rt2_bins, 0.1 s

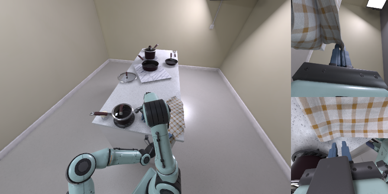R 311 -382 945, 2 21 -98, -99 11 0, 16. L 83 -390 972, -19 -98 -11, -2 -11 99, 5. Camera 10 -61 1623, 48 -54 -69, -75 -67 0

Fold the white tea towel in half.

0 128 128 128 128 128 128 211 128 128 128 128 128 128 255
